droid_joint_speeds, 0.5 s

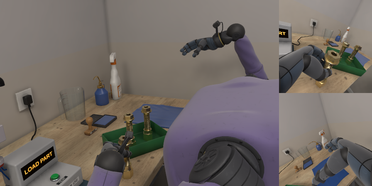R joints -20 68 96 134 93 -91 92, 334 -440 318, 63 57 -53, 67 -74 -1, 83, tips 17 -11 104, 26 92 107, 7 92 107. L joints 57 51 -54 138 53 -46 89, 413 47 94, -17 -82 -54, -98 21 -1, 17, tips 17 -24 105, 26 -56 106, 7 -56 106. Torso joints 272. Camera 39 660 532, 42 -85 -32, -90 -43 -6

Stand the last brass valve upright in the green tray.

[0.00, 0.00, 0.00, 0.00, 0.00, 0.00, 0.00, 0.00, 0.000, 0.000, 0.000, 0.000, 0.000, 0.000, 0.000, 0.000, 0.000, 0.17, -0.05, 0.07, 0.01, 0.14, -0.14, 0.06, 0.98, 0.000, 0.000, 0.000, 0.000, 0.000, 0.000, 0.000, 0.000, 0.000, 0.000]
